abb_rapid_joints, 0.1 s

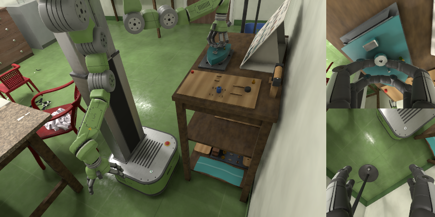R joints 68 -35 39 79 149 99 29, 175 -430 689, 0 0 -100, 60 80 0, 126, tips 18 -74 147, 18 74 147, -18 74 147, -18 -74 147. L joints 40 -12 84 29 129 148 -127, 406 423 922, -5 -24 -97, 88 -47 7, 17, tips 18 16 130, 18 -16 130, -18 -5 127, -18 5 127. Torso joints 733. Base. Camera 692 -651 1483, -42 61 -67, 88 45 -14
T_ROB_R: MoveAbsJ [67.8,-34.7,38.8,78.5,149.5,99.5,28.8], vmax, fine, tool0;
T_ROB_R: g_MoveTo 126.1;
T_ROB_R: Set_thumb [18.4,-73.9,146.7];
T_ROB_R: Set_index [18.4,73.7,146.7];
T_ROB_R: Set_middle [-18.4,73.7,146.7];
T_ROB_R: Set_ring [-18.4,-73.7,146.7];
T_ROB_L: MoveAbsJ [40.1,-11.7,84.4,29.2,128.6,148.4,-126.6], vmax, fine, tool0;
T_ROB_L: g_MoveTo 16.6;
T_ROB_L: Set_thumb [17.8,16.1,129.8];
T_ROB_L: Set_index [18.4,-16.5,130.2];
T_ROB_L: Set_middle [-18.4,-5.5,127.2];
T_ROB_L: Set_ring [-18.4,5.1,127.5];
Set_torso [732.7];
Set_base [0.0,0.0,0.0];

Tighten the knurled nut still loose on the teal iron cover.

T_ROB_R: MoveAbsJ [67.5,-34.8,38.8,78.7,149.4,99.5,29.1], vmax, fine, tool0;
T_ROB_R: Set_thumb [18.4,-73.8,146.7];
T_ROB_R: Set_index [18.4,73.6,146.7];
T_ROB_R: Set_middle [-18.4,73.6,146.7];
T_ROB_R: Set_ring [-18.4,-73.6,146.7];
T_ROB_L: MoveAbsJ [39.6,-9.6,85.8,24.3,127.3,147.2,-136.0], vmax, fine, tool0;
T_ROB_L: g_MoveTo 0.0;
T_ROB_L: Set_thumb [18.8,-0.9,119.8];
T_ROB_L: Set_index [18.4,10.5,112.3];
T_ROB_L: Set_middle [-18.4,12.5,114.2];
T_ROB_L: Set_ring [-18.4,-12.9,114.5];
Set_base [-0.2,-0.1,0.0];
